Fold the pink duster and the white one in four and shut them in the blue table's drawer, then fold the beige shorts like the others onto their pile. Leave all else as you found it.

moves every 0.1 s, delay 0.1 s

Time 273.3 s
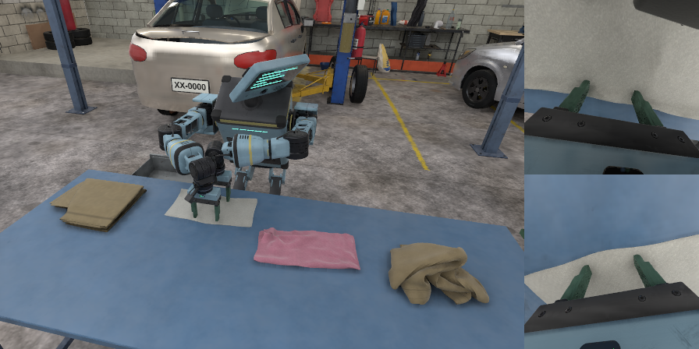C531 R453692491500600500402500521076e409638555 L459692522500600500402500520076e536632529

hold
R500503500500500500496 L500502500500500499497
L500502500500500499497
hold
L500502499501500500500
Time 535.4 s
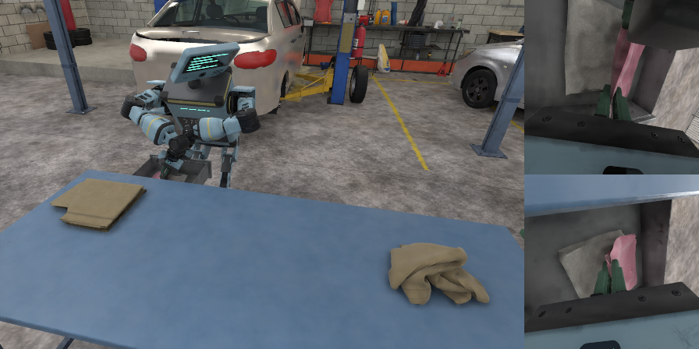C531 R384705585451587506414451513004e350631620 L390705610448585489415450518007e489634595

R512513496 L513513497e512506500
R512513497499499501500 L512513497500500501500e512508501
R510511497 L511511498
R508509497500500501500 L509509499
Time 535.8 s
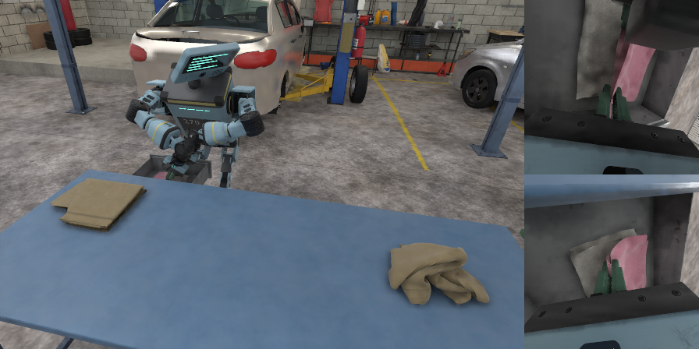C531 R391712584450587503414451514004e357636619 L396712609447584487415450518007e495639596

R505506498 L506506499
R503504499 L503504500
L501501500
hold
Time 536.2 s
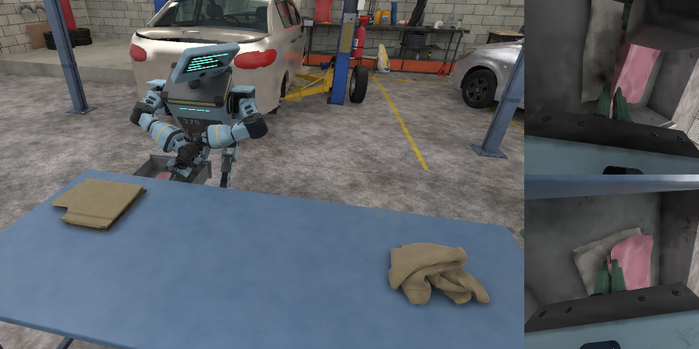C531 R393714583450587504415450514004e359638619 L398714609447584487415450518007e497640596

R500500499
hold
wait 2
R500500500500500500510
R500500500500500500505
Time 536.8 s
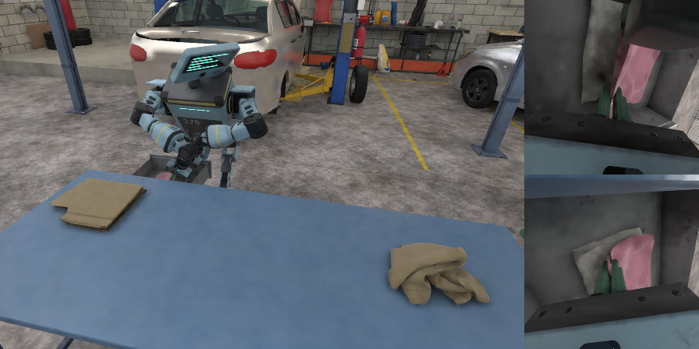C531 R393714583450587504415450514007e360638619 L398714609447584487415450518007e497640596

R500500500500500500511 L501500500500500501511
hold
R501500500
hold
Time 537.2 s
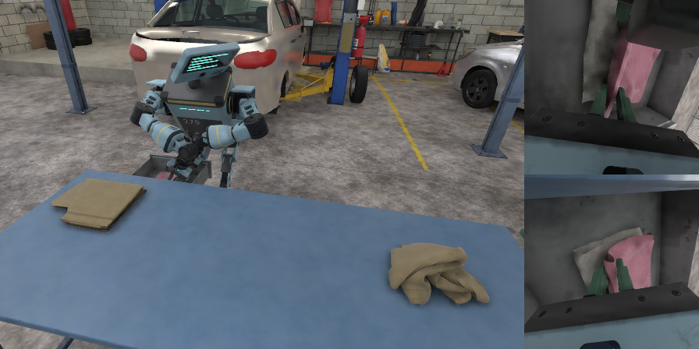C531 R393714583450587504415450514018e360638619 L399714609447584487416449518018e497641597

hold
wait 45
R500500500500500500506 L500500500500500500506
hold
hold
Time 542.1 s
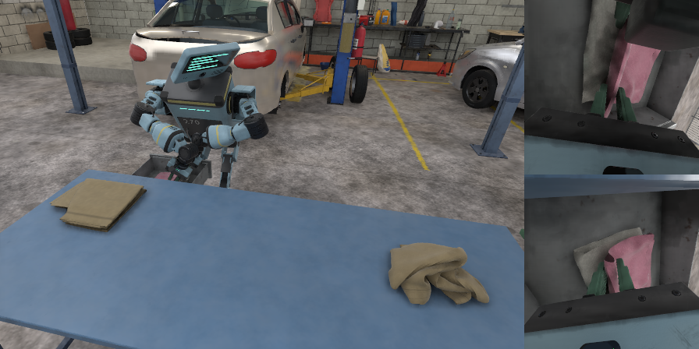C531 R393714583450587504415450514024e360638619 L399714609447584487416449518024e497641597

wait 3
L501500500
R502498499 L502498500500500499500
R503496499500500499500 L503495499499500498500
R506491498499500496500 L505491499499500496500
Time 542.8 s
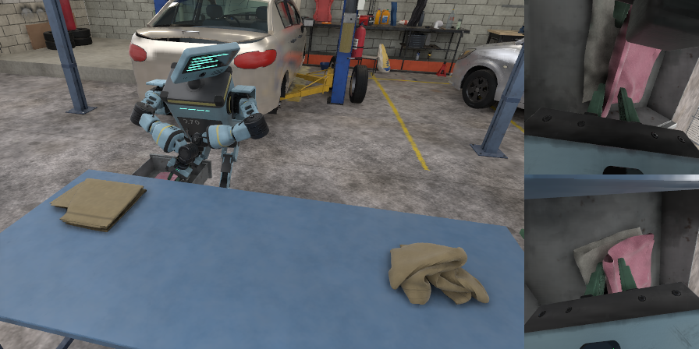C531 R394713583450587504414450514024e360637619 L399713609448584487415450518024e498639597

R507488498498500494500 L507488498499499495500
R507486498498500493500 L507486498498499493500e494477501
R505485499499499492500 L506485499498499492500e490473501
R504485499499500491500 L504486499499499491500
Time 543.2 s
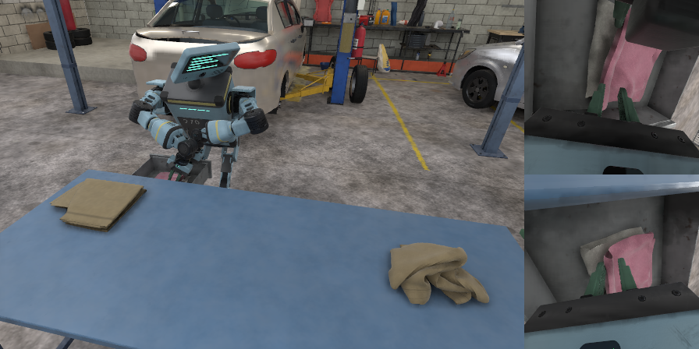C531 R397708582458591502410458515024e356633620 L402708608455588485411458518024e495630597

R503487499498500490500 L503487499499499490500
R503485499498500490500 L502485499499500490500
R502484500499500490500 L502484500499500490500
R501481500500500491500 L501481499500499490500
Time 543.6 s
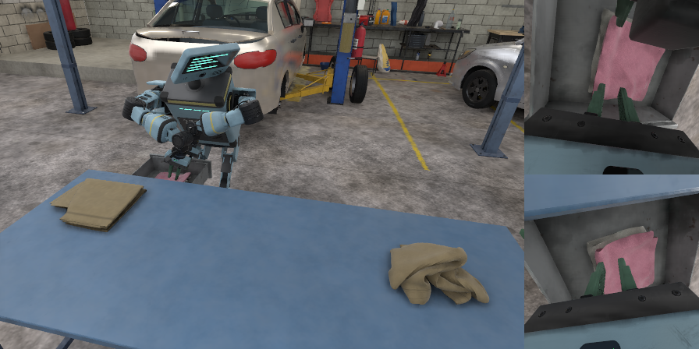C531 R398703582470595500406471515024e350631620 L403703608467593484406469518024e491623598

R500478499501500491500 L500477500501499490500
R498475500502500490500 L498474501501500490500
R497473501502500490500e481488507 L496472501501500491500e486479507
R496471501501501491500 L496471501502499491500e485479508
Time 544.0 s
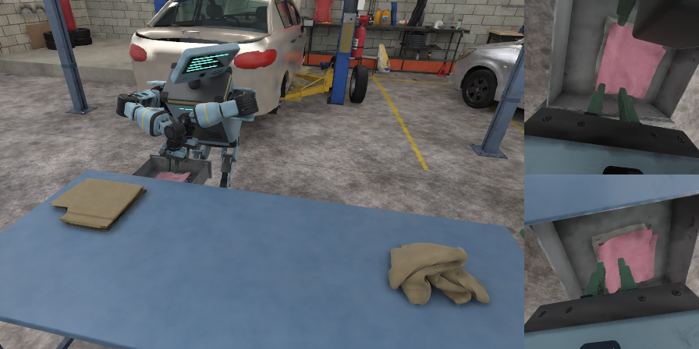C531 R398693582484599502402484514024e342627622 L403693608481597485403483517024e485615599

R496471501501501491500 L496472501502499491500
R496472501502500493500 L496473501501500493500
R495473501 L495473501501500496500
R495473501501500498500 L494472501501500498500
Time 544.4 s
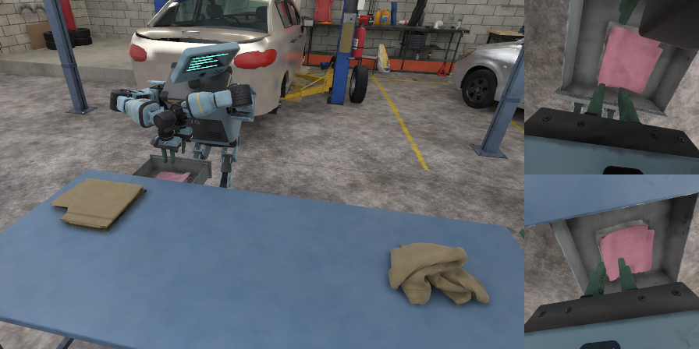C531 R396681582496600505401496515024e335622624 L402681608493599488401495516024e479607602

R495473502502500498500 L494473501502500498500e496495503
R494474501502500498500 L494475501502500498500e496501500
R494475501501500498500 L495476501501500498500e494499501
R495478501501501498500 L495478501501500498500e494493504
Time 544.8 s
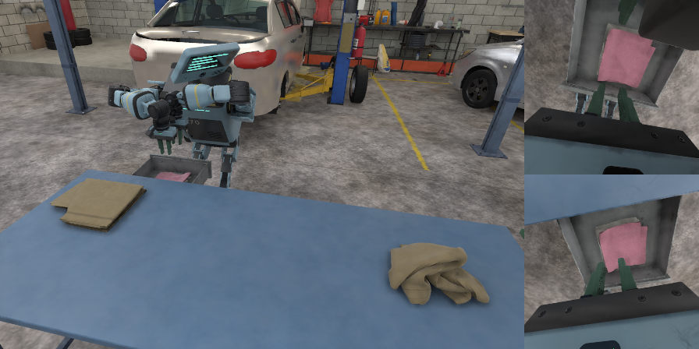C531 R393668583500600507401499514024e332616627 L399668609496599490401497515024e477604604

R496483502 L496483501e494494504
R497489501501500499500 L497489500500500499500
R498493500 L498493500
R499497500
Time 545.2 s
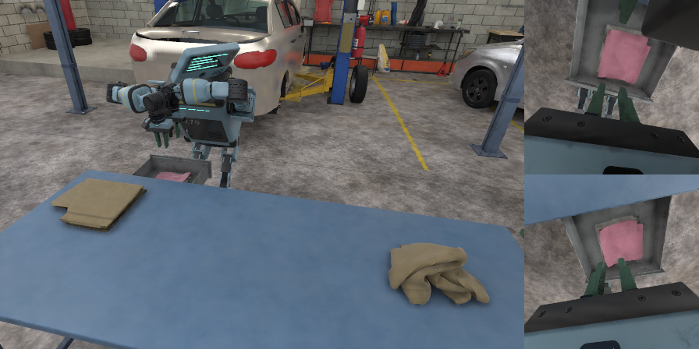C531 R391661583502600509401500515024e331615628 L397661609498600491401499515024e475602605

R500499500
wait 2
L500500500
B499500500
B490500500
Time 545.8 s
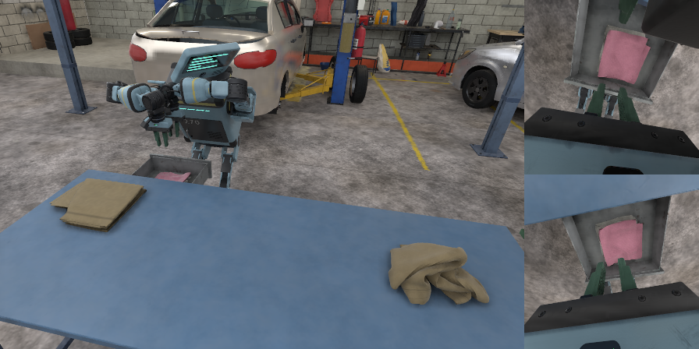C531 R391660583502600509401500515024e331614628 L397661609498600491401499515024e475602605

B475500499
B461499499
B453499499
B454499499
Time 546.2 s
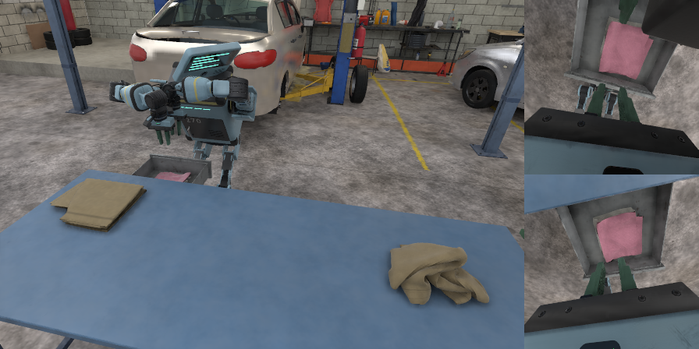C531 R393661595502600509401500515024e334614642 L399661621498600491401499516024e477602619

B464499499
B481499499
hold
hold
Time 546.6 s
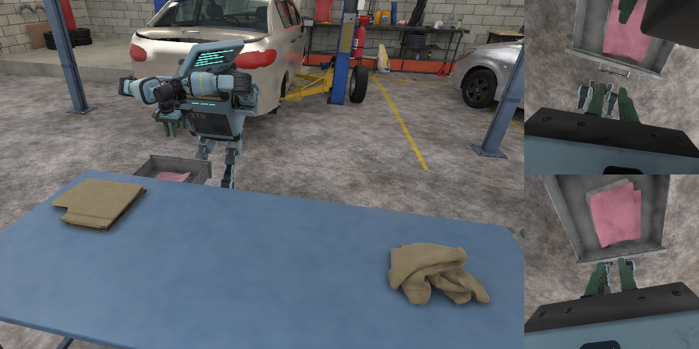C531 R395660609502600508401500515024e335614653 L401660635498600491401499516024e479602629

hold
hold
hold
hold
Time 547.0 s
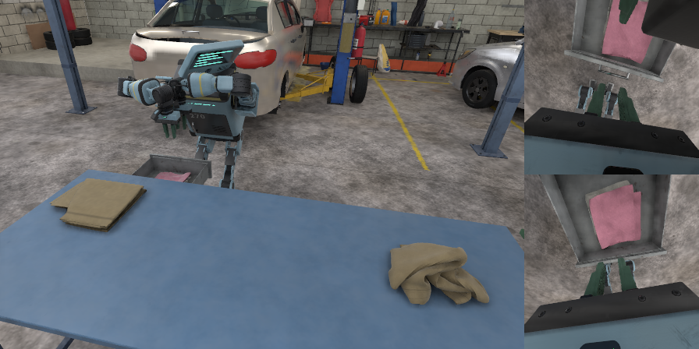C531 R395661607502600509401500516024e335614652 L401660633498600491401499516024e478602628

hold
R498499499499500500500 L501501500500501500500
R496497499498500500500 L501501501499503500500
R492493498497500501500 L502503502498506499500
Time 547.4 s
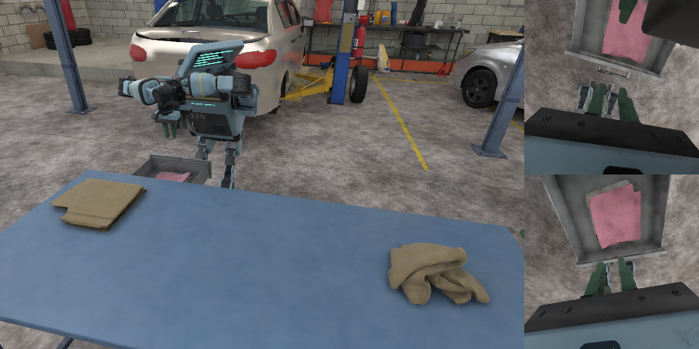C531 R394660607502600508401500515024e334614653 L401661633498600491401499517024e479602629

R488491496496500502500 L503505502498509499503
R484488495494500502500 L504507502497512499500
R480486494492500502500 L504508503496514499500
R479484494491500502500 L504508504496515498500
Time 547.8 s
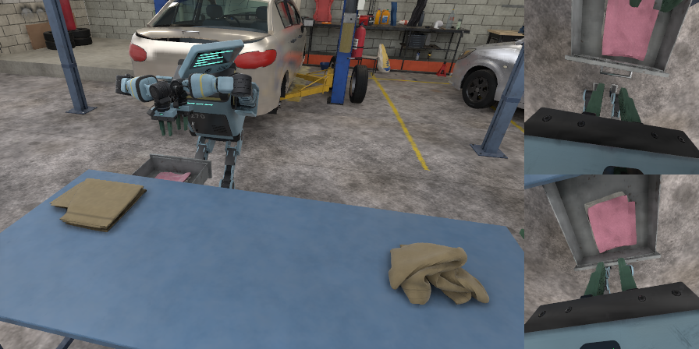C531 R390657606500600502401500516024e331612654 L402663634498599488404502529027e479603628

R479483493491501502500 L504509504496516498500
R480483493491501502500 L503511504496516498500
R481484493491500502500 L503512504496516498503e501501499
R481484492491500503500 L502512505496516498500
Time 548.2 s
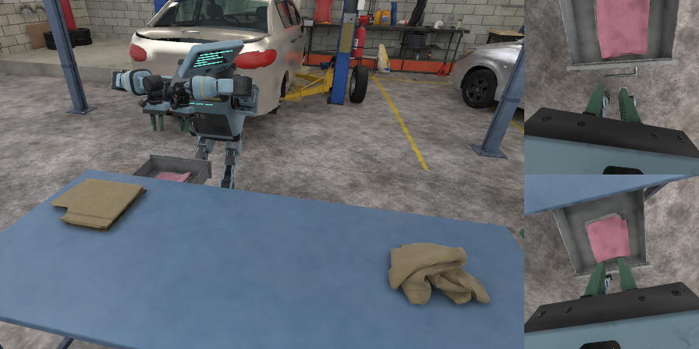C531 R381650602498599488401500516024e325608659 L404667636497598482414507550027e479605627

R482483492491500503500 L502511505496516498500
R483483493492500502500 L502512504496515498500
R483483493492500502500 L502513504495515498500
R484484493491501502500 L501513505494515497500
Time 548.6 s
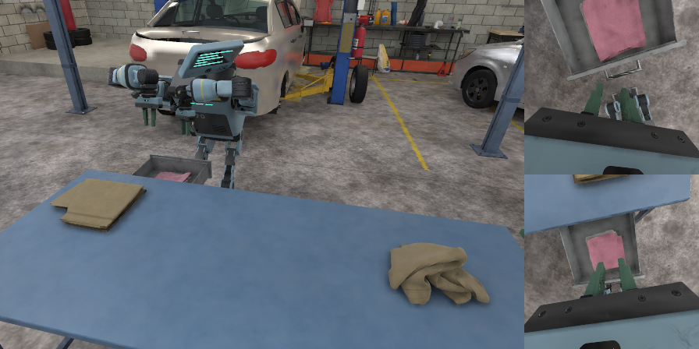C531 R372641598495596474401499516024e319605664 L405673638496597476430514570030e478606626

R485483493491501502500 L501513505494514495500
R485483493491500503500 L501514505493514495500
R485483492491500503500 L500515505493514495503
R486483492491501502500 L499516505494514495500e486499503
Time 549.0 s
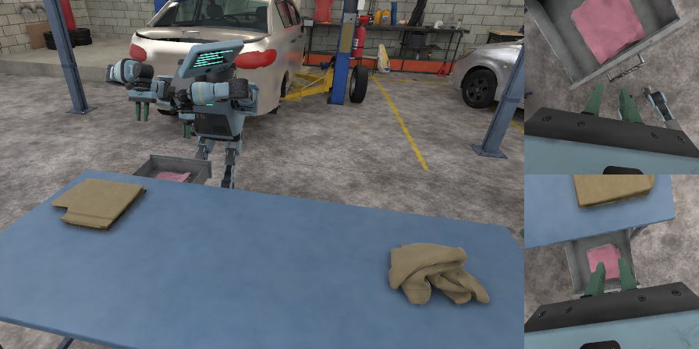C531 R367635595492592462401499517024e316603667 L405678640497595469446524581030e475607627

R487483493491501502500e492503505 L499516505494514495500
R487483493491501502500e492504504 L498516505493515496500
R487484493491500502500 L498517506493515496500
R487483492491500502500 L497518506493514495500
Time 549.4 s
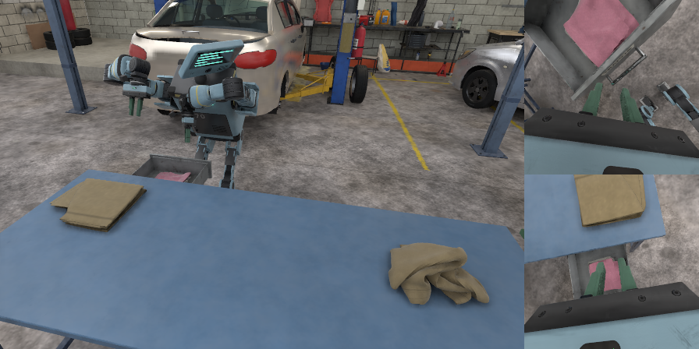C531 R361628592490586450402499519024e313604669 L404685642496592461467536587033e469607627

R488482493491501502500e495501505 L497518506494514495500
R488482493491501502500e495503503 L496518506494514495500
R489483493491500502500e494504503 L496518506493514495503
R490483493491500502500e495502503 L495519506493514496500
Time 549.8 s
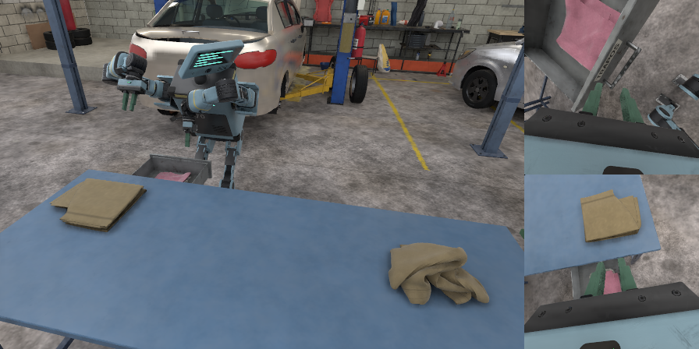C531 R356620588487578439402499519024e310604672 L403693645494588453489546588033e460609629

R490484493492501502500 L495519506494514496500
R492486494493501502500 L496516506495512496500
R495489495494500501500 L497513505496509497500
R497492497496500501500 L497509503497506498500
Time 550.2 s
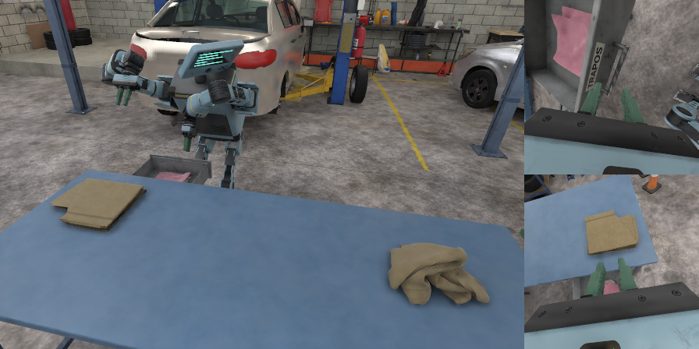C531 R352612585485569430402500520024e308604673 L400701647490584447512554583036e450613631

R498495498e499505498 L498505502498504499500
R499498499499500500500e499504498 L499502501
Re499502500
hold
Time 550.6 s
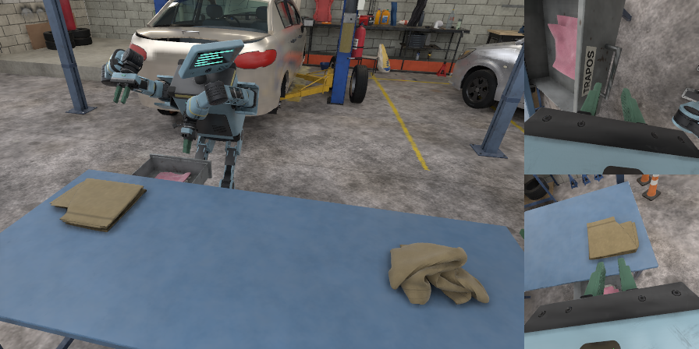C531 R351611584485567428402500520024e308605673 L399703648489583445517556581036e448614632

hold
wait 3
L500500499
hold
hold
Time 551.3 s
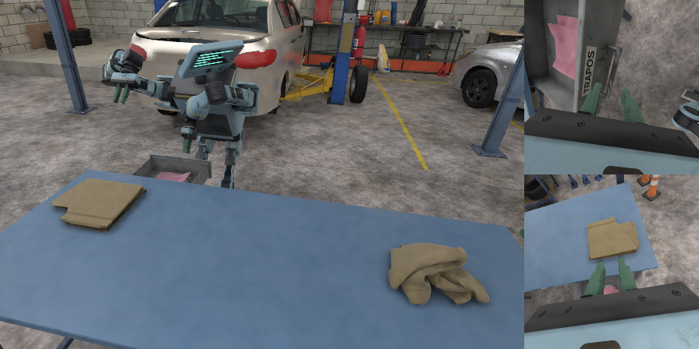C531 R351611584485567427402500520024e308605673 L399703648489583445517556581036e448614632

hold
L500502499
L499505497
L499509494
L498513492e502515493
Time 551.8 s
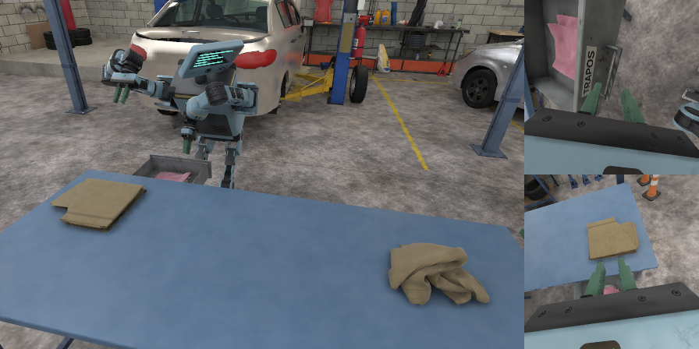C531 R351611584485567427402500520024e308605673 L399704647489583445516556581036e449614631

L497515490e504523490
L497516489e504519492
L498517489
L498517490
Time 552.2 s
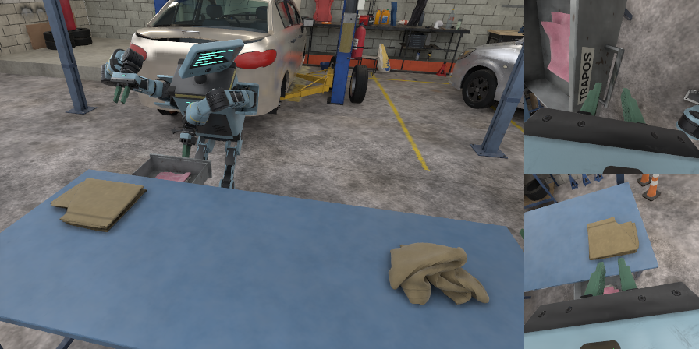C531 R351611584485567428402500520024e308606673 L398712642489583445517556581036e450623628

L497515490
L497514491
L498510493
L499506496
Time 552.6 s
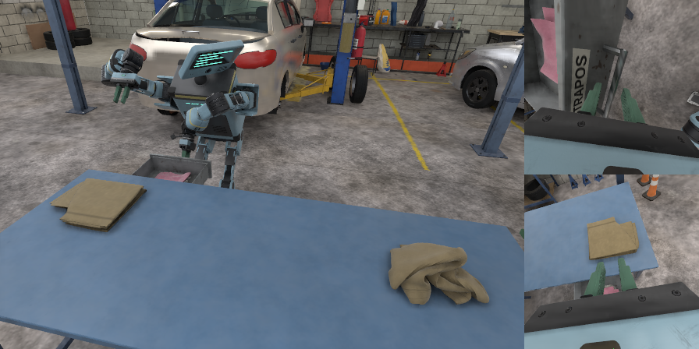C531 R351611584485567427402500520024e308605673 L398717638489583445517556581036e450626627

L500503499
L500501500
hold
L500500500500500500482
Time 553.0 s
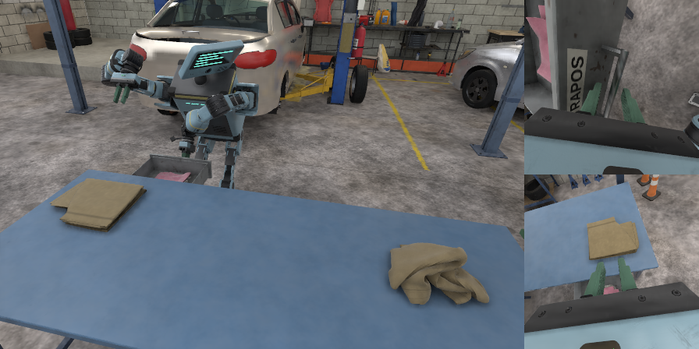C531 R351611584485567427402500520024e308605673 L397719637489583445517556581036e450628627

hold
hold
hold
L500500500500500500482
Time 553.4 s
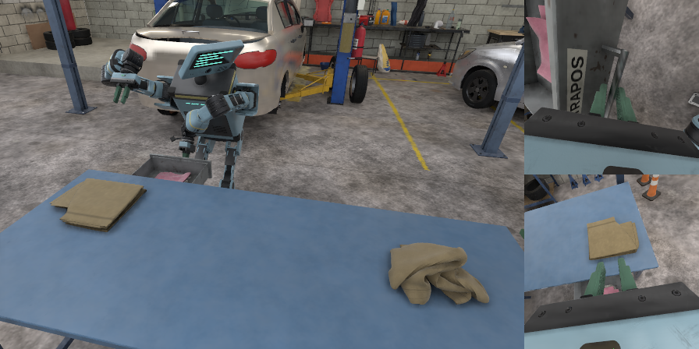C531 R351611584485567428402500520024e308605673 L397719637489583445517556581018e450628627

hold
hold
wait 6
L499499497
L499499495
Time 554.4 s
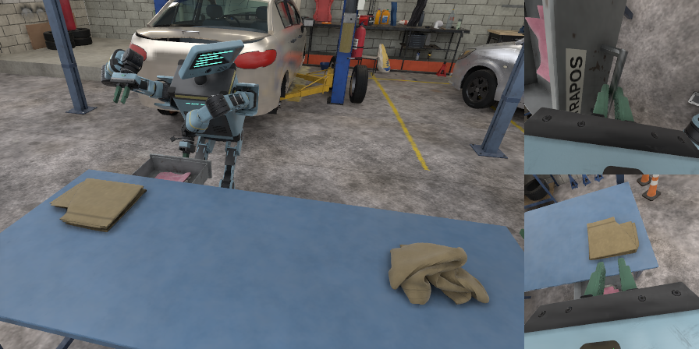C531 R351611584485567427402500520024e308605673 L397719637489583445517556581012e450628627

L497499490
L496499486
L495499481
L495499479
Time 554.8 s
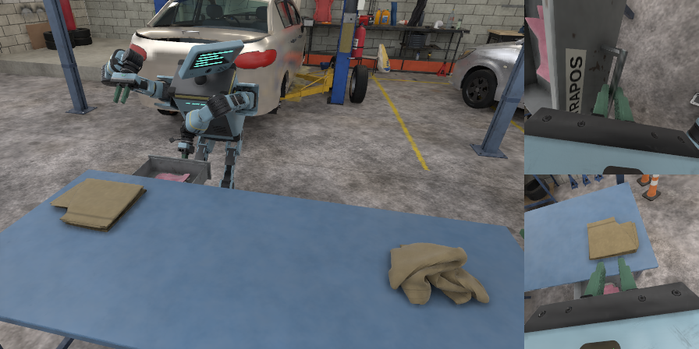C531 R351611584485567427402500520024e308605673 L397719634489583445517556581012e451628626

L494499476498499501500e505497498
L494499476e504495499
L494499475
L494499475
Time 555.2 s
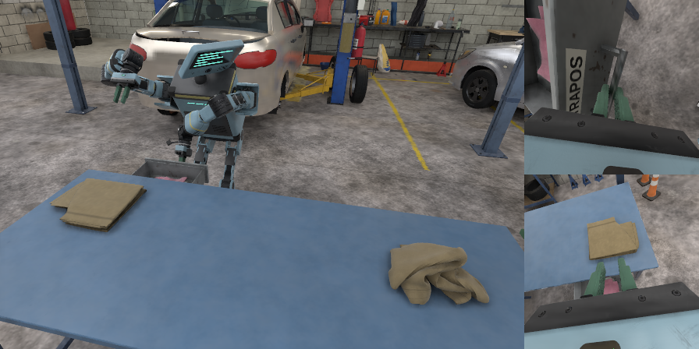C531 R351611584485567427402500520024e308605673 L395719624488583445517556581012e454627625

L494499475
L494499476498499500500
L494499475
L494500475
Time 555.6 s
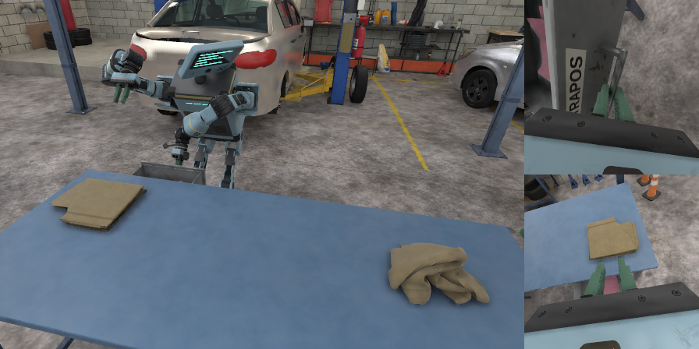C531 R351611584485567427402500520024e308605673 L392719615489582444517557580012e456627624

L495500475498499501500e502499499
L495500476
L495500476
L495500476
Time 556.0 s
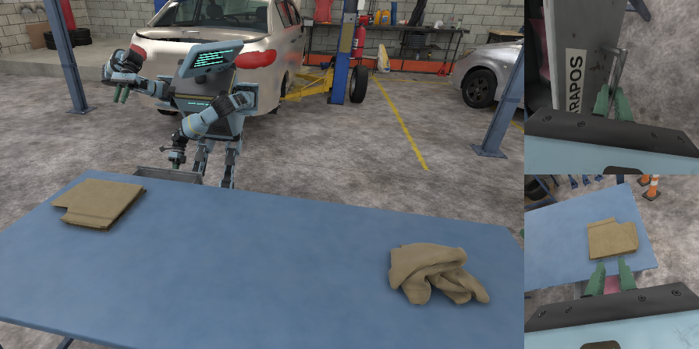C531 R351611584485567427402500520024e308605673 L390719604488581443517558580012e457628624

L495500475
L495500475498499501500
L495500475
L495500475e499503500
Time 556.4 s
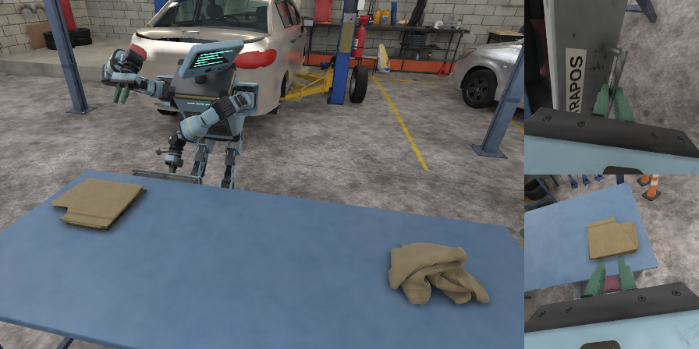C531 R351611584485567427402500520024e308605673 L388719594488581442517559579012e458630623

L495500475498499500500
L495500475e501509499
L495500475e505515497
L496500475
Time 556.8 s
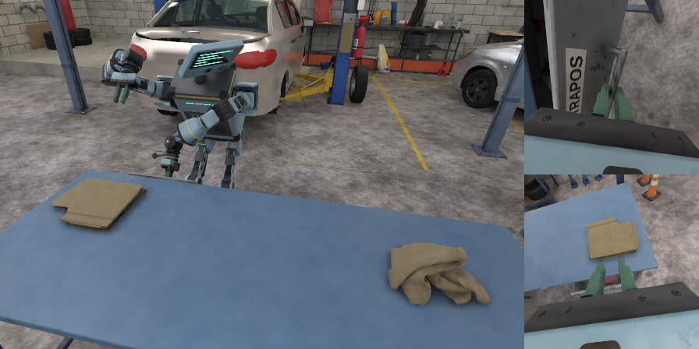C531 R351610584485567427402500520024e308605673 L386719584488580441517560578012e458634623

L496500476498499501500
L496500476
L497500479
L498500483
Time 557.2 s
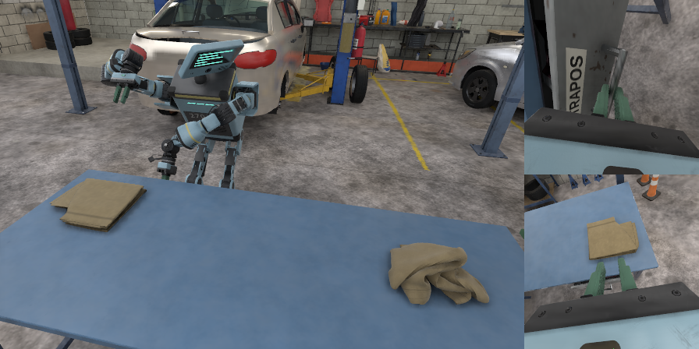C531 R351611584485567427402500520024e308605673 L384719575488580441517561578012e457638623

L499500488
L500500491
L501500494
L501500495
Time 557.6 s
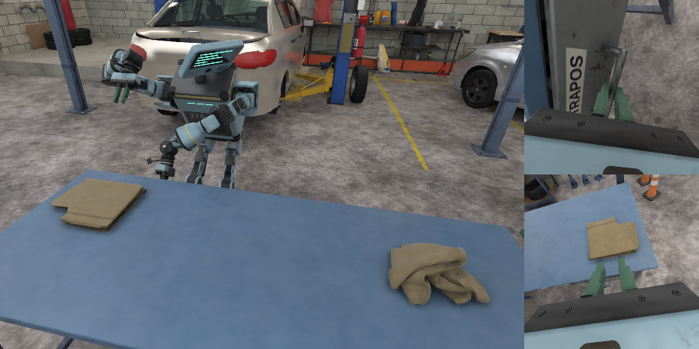C531 R351611584485567427402500520024e308605673 L383719572488579441516561578012e456639623

L501500494
L501500492
L500500492
L501500492
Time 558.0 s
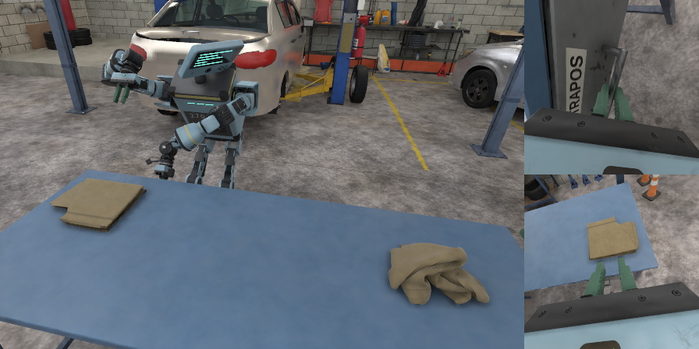C531 R351611584485567427402500520024e308605673 L383719570488579441516561578012e455640623

L501500493
hold
L502500496
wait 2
L502500496
L501500495
L501500494
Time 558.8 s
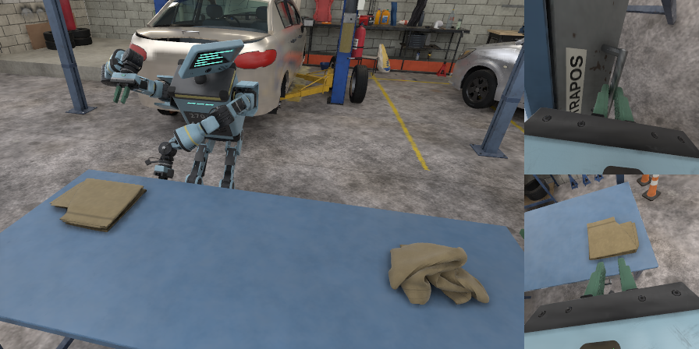C531 R351611584485567427402500520024e308605673 L383719569488579441516561578012e455641623

hold
hold
L501500494499499500510
L502500495499499500524
L501502500
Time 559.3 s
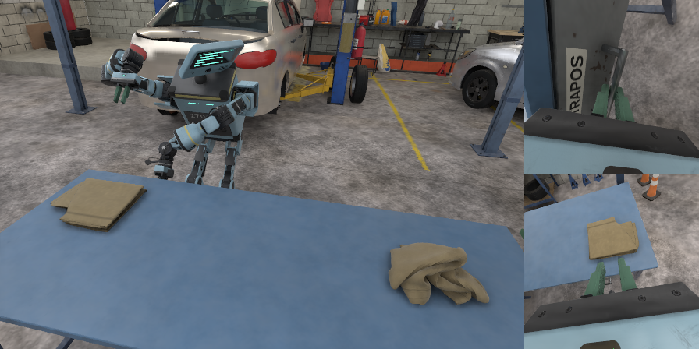C531 R351611584485567427402500520024e308605673 L383718568488579440516561577027e455641623

L500501503
hold
L500500502
R501500500 L501497503
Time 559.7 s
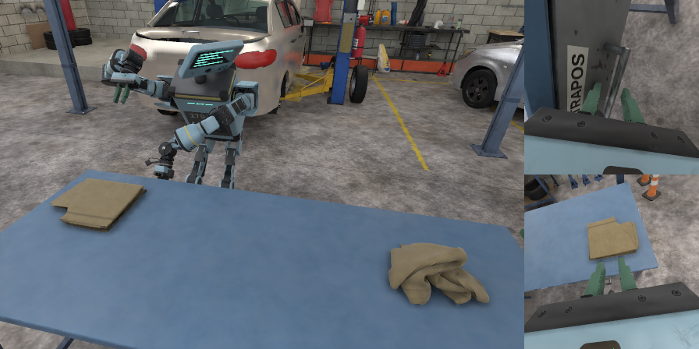C531 R351611584485567427402500520024e308605673 L383719568488579440516561577036e455641623

R502501499 L502493505e502489500
R505502499501500500500 L502487510
R507503499503500500503 L503481515
R509504499504500499500 L505474519501499501500
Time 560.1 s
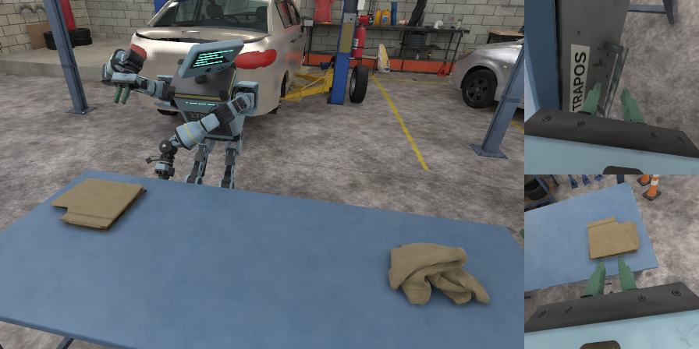C531 R352611584485568428402500520024e309605672 L384715571488579440516562577036e456637623

R510504498504500499500 L507468522501498501500
R511504498504500499500 L511466523503495503500
R512504498504500499504 L515465523506491504503e519471500
R513505498504500499500 L520465521507489505500e524472500
